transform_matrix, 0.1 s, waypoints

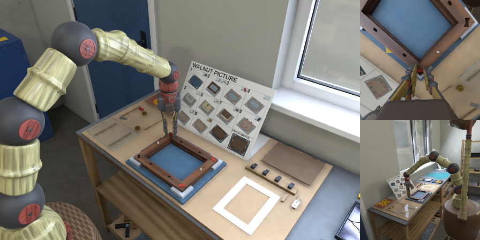R 655 47 849, 0 1 -100, -69 72 0, 19. Camera -37 -628 1597, 61 54 -58, 66 -75 -2
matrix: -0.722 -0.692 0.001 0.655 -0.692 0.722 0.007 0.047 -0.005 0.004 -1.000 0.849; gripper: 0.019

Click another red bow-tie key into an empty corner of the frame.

matrix: -0.720 -0.694 0.002 0.655 -0.694 0.720 0.006 0.047 -0.006 0.003 -1.000 0.849; gripper: 0.026
